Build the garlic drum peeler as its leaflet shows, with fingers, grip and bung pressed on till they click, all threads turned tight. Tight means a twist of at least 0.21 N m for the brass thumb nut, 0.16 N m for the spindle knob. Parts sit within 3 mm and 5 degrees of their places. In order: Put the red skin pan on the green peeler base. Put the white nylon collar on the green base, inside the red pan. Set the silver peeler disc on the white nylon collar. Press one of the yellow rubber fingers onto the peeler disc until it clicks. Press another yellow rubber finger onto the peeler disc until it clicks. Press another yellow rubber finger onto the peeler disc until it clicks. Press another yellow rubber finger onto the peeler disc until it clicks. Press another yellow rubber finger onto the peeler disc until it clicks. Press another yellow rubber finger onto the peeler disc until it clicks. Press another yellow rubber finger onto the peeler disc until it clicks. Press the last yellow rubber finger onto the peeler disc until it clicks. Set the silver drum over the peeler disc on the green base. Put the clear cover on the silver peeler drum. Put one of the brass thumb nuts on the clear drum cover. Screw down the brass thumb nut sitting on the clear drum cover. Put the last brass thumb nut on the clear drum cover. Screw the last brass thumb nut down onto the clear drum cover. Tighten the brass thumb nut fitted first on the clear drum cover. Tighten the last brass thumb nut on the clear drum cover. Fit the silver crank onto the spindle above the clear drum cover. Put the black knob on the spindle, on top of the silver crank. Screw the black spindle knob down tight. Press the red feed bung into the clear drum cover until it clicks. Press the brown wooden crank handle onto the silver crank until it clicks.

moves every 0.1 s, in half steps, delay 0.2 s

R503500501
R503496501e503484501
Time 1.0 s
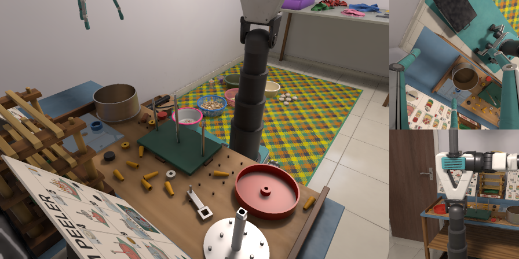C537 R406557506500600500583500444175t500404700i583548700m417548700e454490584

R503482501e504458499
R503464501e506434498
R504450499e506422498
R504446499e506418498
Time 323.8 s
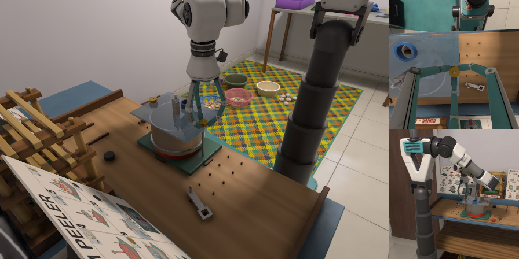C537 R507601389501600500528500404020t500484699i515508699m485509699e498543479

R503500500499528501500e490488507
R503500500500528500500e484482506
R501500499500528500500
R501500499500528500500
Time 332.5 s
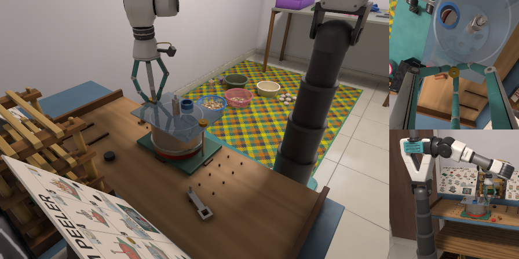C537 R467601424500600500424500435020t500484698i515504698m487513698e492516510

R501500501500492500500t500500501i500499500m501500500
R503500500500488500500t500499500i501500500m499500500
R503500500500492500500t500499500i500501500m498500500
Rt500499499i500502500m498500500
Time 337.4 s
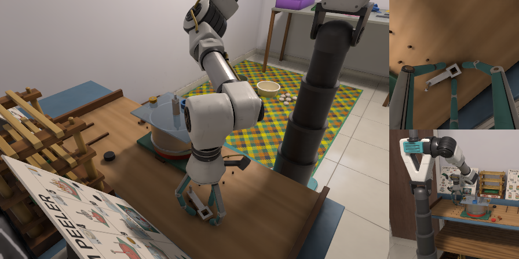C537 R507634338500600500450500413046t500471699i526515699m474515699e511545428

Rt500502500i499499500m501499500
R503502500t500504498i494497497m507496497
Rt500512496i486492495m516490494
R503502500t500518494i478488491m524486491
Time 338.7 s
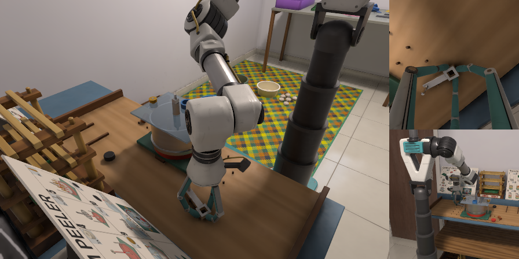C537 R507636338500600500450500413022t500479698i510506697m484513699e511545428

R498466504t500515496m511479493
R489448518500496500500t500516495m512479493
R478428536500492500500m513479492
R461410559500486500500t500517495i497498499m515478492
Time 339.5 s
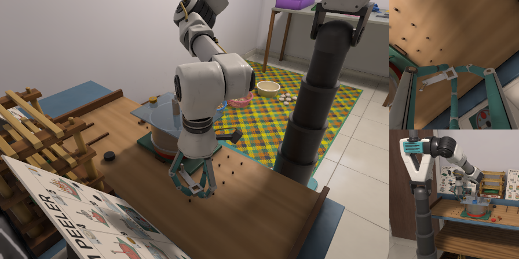C537 R501620346500600499456499410021t500478698i508505696m482511699e502542438

R435380599503476500500
R439382600503476500500
R443392605503478500500i499498499m517477490e450428596
R457412617501482499500e459430610
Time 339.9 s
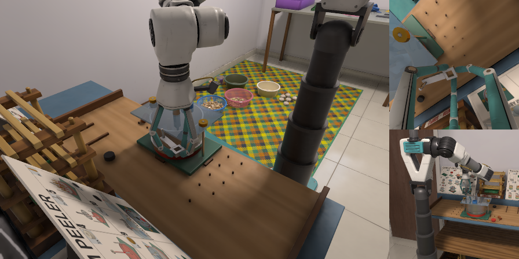C537 R490600362500600499468499405022t500478698i507505696m481510699e491533454

R475438633501488499500
R492462644501492499500t499518495i500498500m517478490
R506482650
R511492632
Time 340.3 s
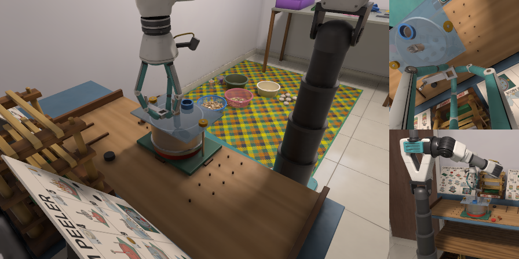C537 R482584380500600499479499402022t500478698i508505696m481510699e484523472

R512498603
R509500564
R507500532t499518494i500499500m518478490
hold
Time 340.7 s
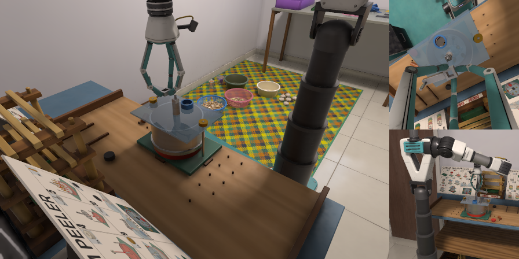C537 R482582403500600499481499402022t500478698i509504696m481510699e484514494

hold
hold
hold
R507502499503498503500
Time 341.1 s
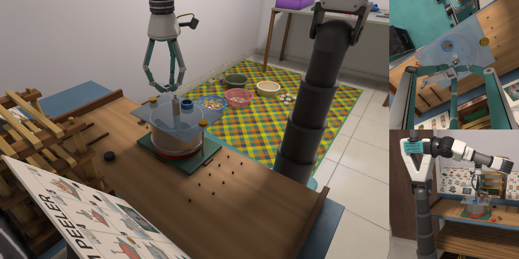C537 R483582407501600500481500402022t500478698i509504696m482510699e485512498

R511504498503494506500
R520506493507490510500
R526506490506486513500
R532510490508484515500t499518494i501500500
R530512492508484515500
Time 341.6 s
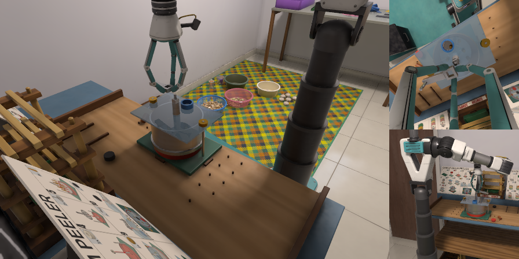C537 R484582406498600501483501401022t500478698i509504696m482510699e485513497

R527520494508486512500
R520526495505490509500t499517495i487494494m519481491
R513530496
R506530500t499517495i496499499m517478491
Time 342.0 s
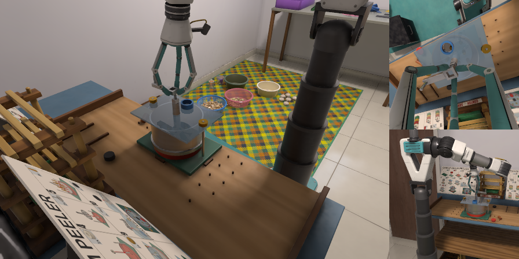C537 R488584405490599505492504400023t500479698i510504696m482511699e485517492

R503526500501500501500t499518494
R503518500t499517495
hold
R503506500
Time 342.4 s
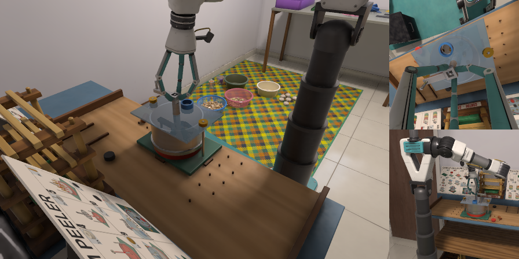C537 R489589405488599506494505400021t500479698i508504696m482511699e486520491

hold
Rt499517495i496497498
hold
hold
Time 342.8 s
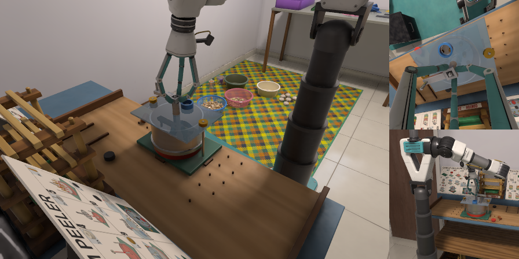C537 R489590405488599506494506400022t500479698i508504696m482511699e486521491

R503504500
R503506500
R503510500499504499500
R501512499499508499500
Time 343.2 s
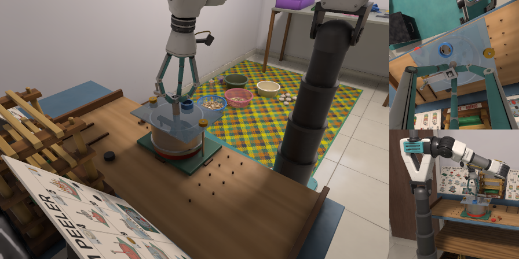C537 R489590405488599506494505400021t500479698i508504696m482511699e486521491

R501510499499512499500
R503508497499512501500t499512497i497498499m515486494
Rt500504499i499499500m505494498
Rt500499500i500501500m499500500
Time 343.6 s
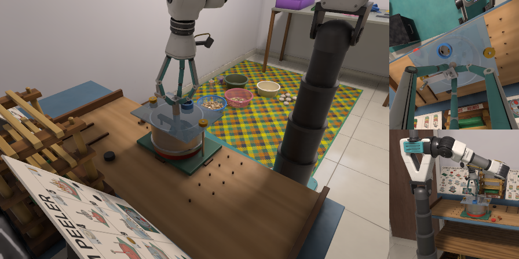C537 R489592405489599506490505401021t500479698i508503696m482511699e486521491

R503502500500502500500t500499500i501501500m498500500
Rt500499500i502501500m498500500
Rt500498500i503501500m498500500
Rt500495500i507504501m496502500
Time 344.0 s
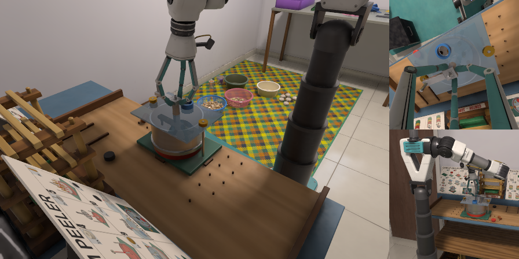C537 R489592405489599506487505401025t500477698i509504696m481512699e486522491

Rt500494500i511507502m496502500
Rt500497501i510507503
Rt500500501i507505502
Ri504503501
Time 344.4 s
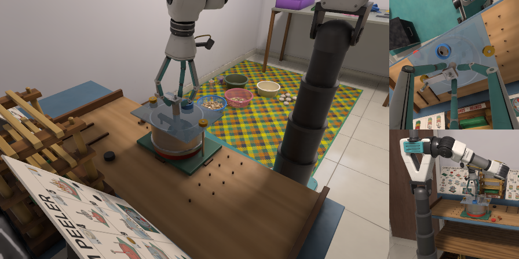C537 R489592405489599506486505401037t500471698i517508697m476514699e486522491

hold
hold
R503494500
R503486500
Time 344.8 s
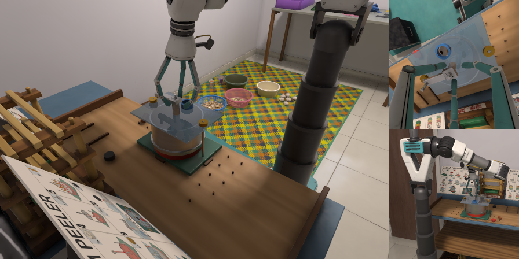C537 R489592405489599506486505401044t500471699i524514699m475515699e486522491

R499474499
R492464500t500498500i502501500m498501500
R468464497
R439470493
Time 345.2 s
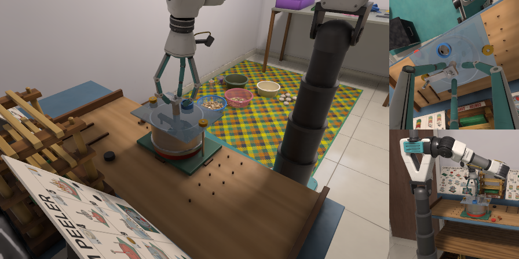C537 R488589405489599506486504401044t500471699i525514699m475515699e486521491

R404488486500498497500
R381508481499494496500
R372534475496488493500
R371556470495482491500
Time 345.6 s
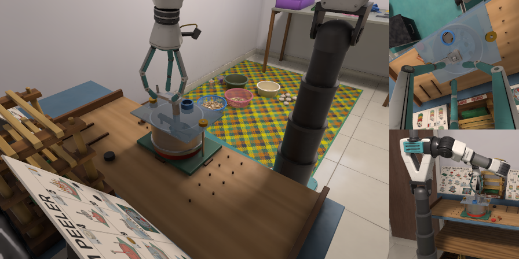C537 R478585403490599506487505401048t500469699i526515699m474516699e484518490

R377578468495476491500
R383594468495472491500
R388608471496468493500
R395614476495464494500
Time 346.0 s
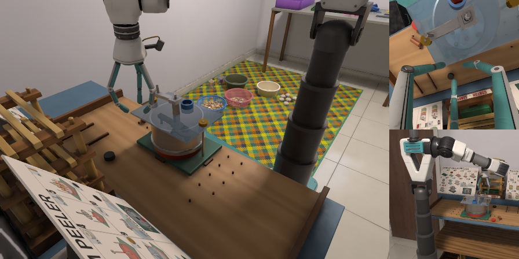C537 R457594398496600503497503400048t500469699i526515699m474516699e484518485

R402614481496464496500
R413608484496466498500
R433588488497472500500
R454564490497480503500
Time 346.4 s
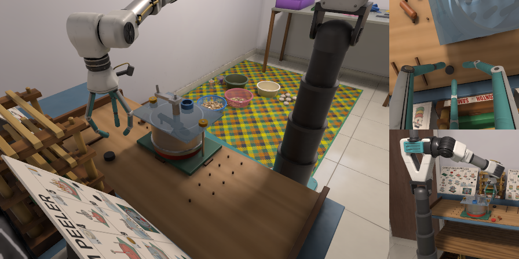C537 R439613394501600501517501401048t500469699i526515699m474516699e484524474

R476536497
hold
R499504501500498503500
R503502500
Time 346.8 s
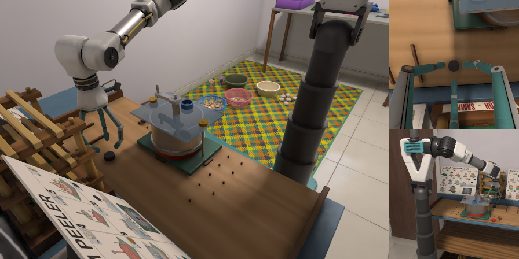C537 R431623392501600500527499404048t500469699i526515699m474516699e486527463

hold
hold
R504506499
R504516499
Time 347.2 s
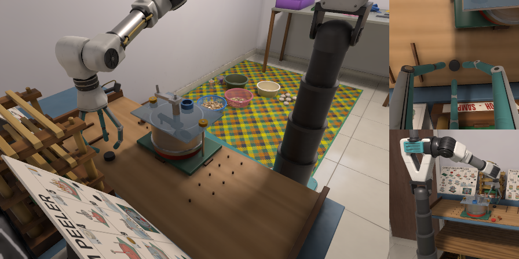C537 R431623392500600500528500404048t500469699i526515699m474516699e486527463

R504532499e501502483
R503544500
R501548501
R503544500
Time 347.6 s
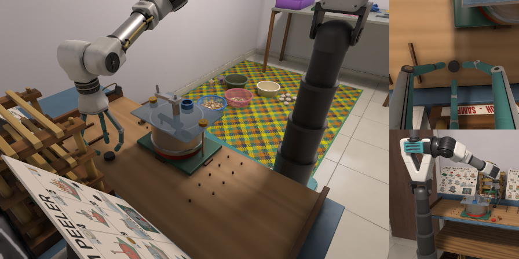C537 R431626392500600500528500404048t500469699i526515699m474516699e487528462

R503536500
R503524500t500502500i498499500m502499500
Rt500508500i493497500m507496500
Rt500512500i490495500m510494500
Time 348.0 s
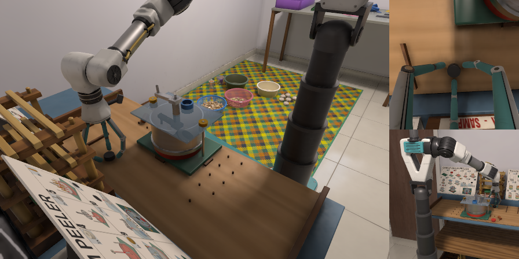C537 R431633392500600500528500404048t500469699i526515699m474516699e488530459

Rt500512500i490495500m510494500
Rt500502499i498498499m503498499
Rt500507497i490494496m510494496
R503502500t500513494i482489492m518489492
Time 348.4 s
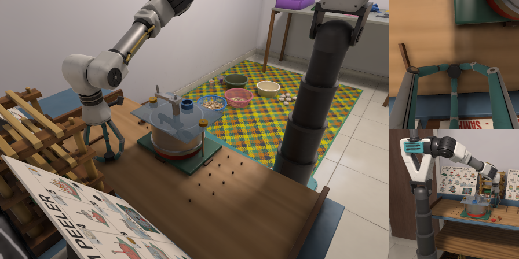C537 R431634392500600500528500404032t500479700i519512700m480512700e488530458

Rt500516495i480489493m520488492
Rt500515495i481489493m520488492
hold
hold
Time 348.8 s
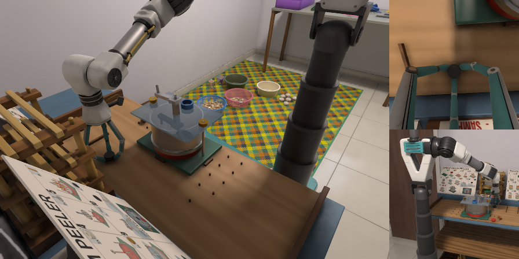C537 R431635392500600500528500404030t500479698i518511699m481511699e488531458

R503494500
R503486500
R504472502500496500500
R505458506500490500500
R512434516500472500500
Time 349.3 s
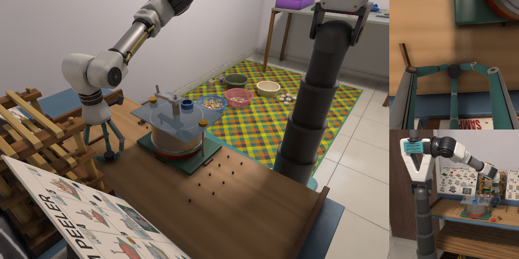C537 R431633392500600500528500404029t500479698i518511699m481511699e488530458

R520410531500450500500
R530386546500424500500
R538370557500404500500i479488492m522488492
R552366558500390500500t500516495i479487491m522487491
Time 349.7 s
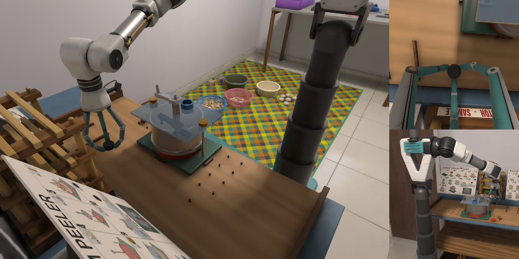C537 R432622395500600500544500410029t500479698i518511699m481511699e486527466

R566368556501382499500
R589380549501378499500
R608392543501374499500
R627402537501372499500e501430579
